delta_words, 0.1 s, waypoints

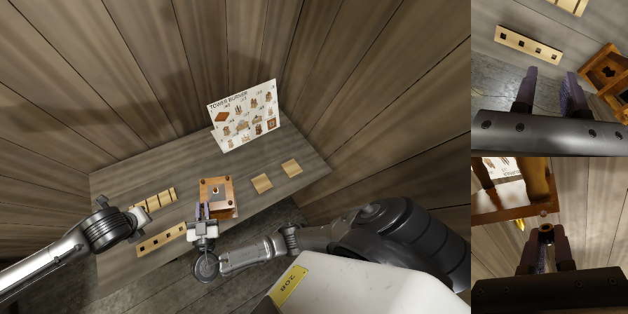R -113 558 96, -13 3 99, -99 0 -13, 15. L -308 552 44, -13 98 16, 77 0 64, 32. Base. Head -40 63. Camera 1645, 0 89 45, 100 0 0

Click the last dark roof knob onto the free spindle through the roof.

R right 1 down 3 away 1 tipaway 0 close 15 L away 1 tipnear 1 B500500500 E505500
